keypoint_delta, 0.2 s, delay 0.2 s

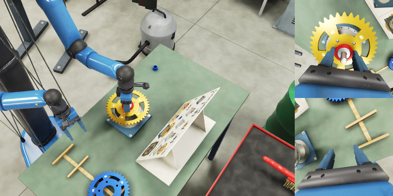R -310 1210 657, 33 91 -26, -80 13 -58, 60. L -78 1162 788, 0 100 0, -7 0 -100, 55. Base. Camera 2179, 1 82 58, 100 -1 0

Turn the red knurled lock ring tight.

R500500500 L501500500466500497531501502 B500500500
